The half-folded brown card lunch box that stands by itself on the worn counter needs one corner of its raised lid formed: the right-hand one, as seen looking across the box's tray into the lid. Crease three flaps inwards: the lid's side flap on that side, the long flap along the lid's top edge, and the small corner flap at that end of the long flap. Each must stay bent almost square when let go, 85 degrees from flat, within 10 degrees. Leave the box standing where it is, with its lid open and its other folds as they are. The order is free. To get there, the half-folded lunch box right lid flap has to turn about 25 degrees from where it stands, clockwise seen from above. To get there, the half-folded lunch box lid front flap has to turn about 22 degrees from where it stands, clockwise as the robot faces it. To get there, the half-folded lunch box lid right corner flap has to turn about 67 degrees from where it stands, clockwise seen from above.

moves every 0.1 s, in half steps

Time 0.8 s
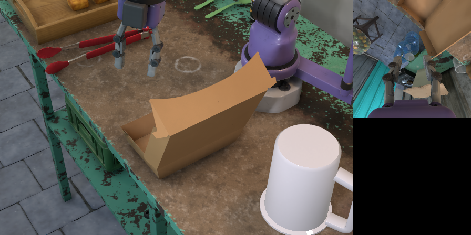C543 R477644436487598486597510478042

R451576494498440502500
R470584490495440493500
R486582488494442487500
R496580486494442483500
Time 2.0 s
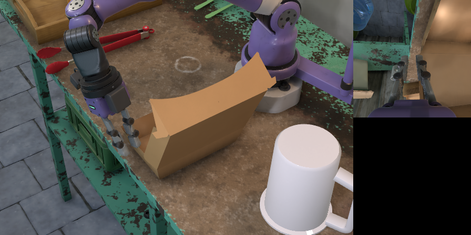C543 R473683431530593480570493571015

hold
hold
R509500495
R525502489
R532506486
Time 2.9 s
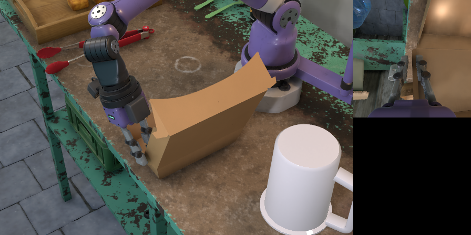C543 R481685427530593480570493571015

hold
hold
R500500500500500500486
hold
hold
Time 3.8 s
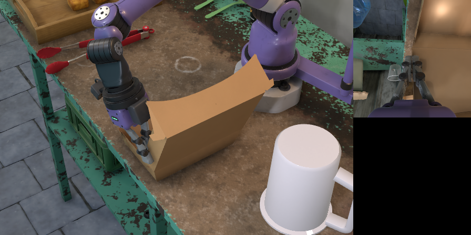C543 R482685427530593480571492570000

R500500502500504500500
R503498504498508502500
R504498503499510504500
R507500505499510504500
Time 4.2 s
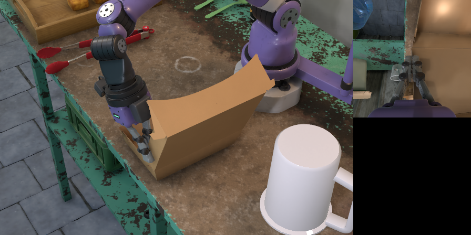C543 R483685428527594478574494567000

R507500507498508502500
R505498505498508502500
R504500503498508502500
hold
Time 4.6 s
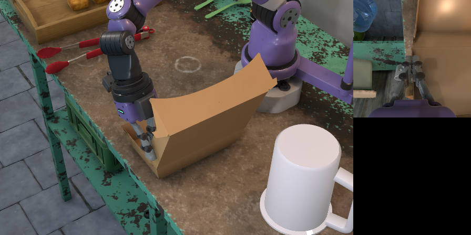C543 R484685429524594475578497562000

hold
R500498500500500500540
R498498500500500500540
R498498502500500500540
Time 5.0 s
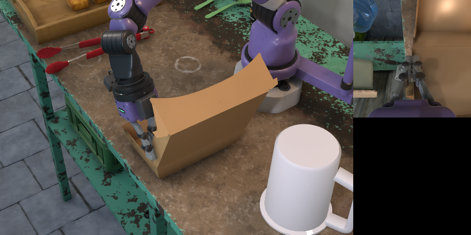C543 R484685429523594475579497562001

R498500502500500500540
R498500502500500500540
R497498504500500500540
R493494509
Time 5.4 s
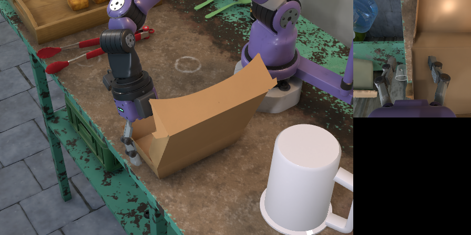C543 R483685430524594475579497562067

R485484520500502502500
R478470529503506504500
R489442526508518511500
R506414515511528519500
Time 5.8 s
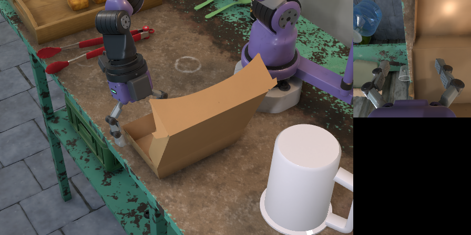C543 R480677435518595476583499556082

R515402508509536523500
R519400508503540524500
R527402502499538520500
R537414493498536516500
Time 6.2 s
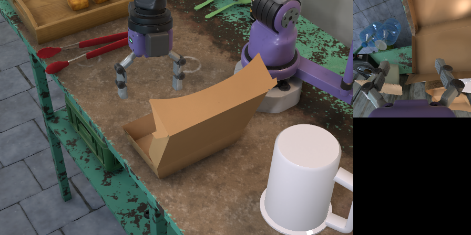C543 R484656436494597477594513531082

R557452474503528506500
R573494456509518495500
R574522448515514488500
R566534453518512487500
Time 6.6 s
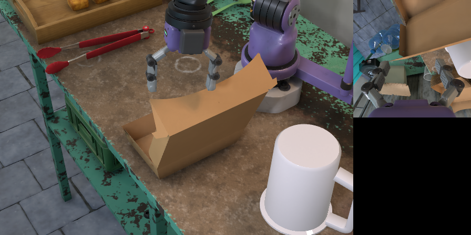C543 R498651428491598484598511516082

R541534474513508492500
R514526496505504495500
R501520506
R497514508
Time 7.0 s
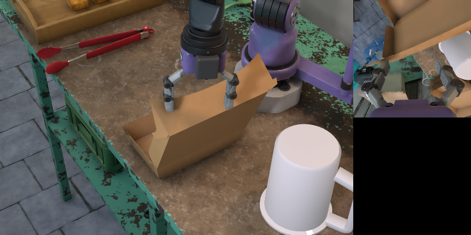C543 R503657426495599491599506512082

R495512509
R493510507
R495512507502500502500
R497512506
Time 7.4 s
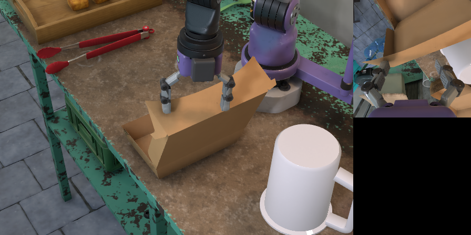C543 R502660428495599491599507512082

hold
hold
hold
R494494489502500498500
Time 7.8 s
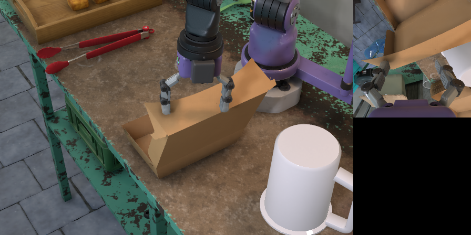C543 R502661428494599491599507512082

R488490473504500497500
R485498462507502495500
R482508458509502493500
R483516462511502492500
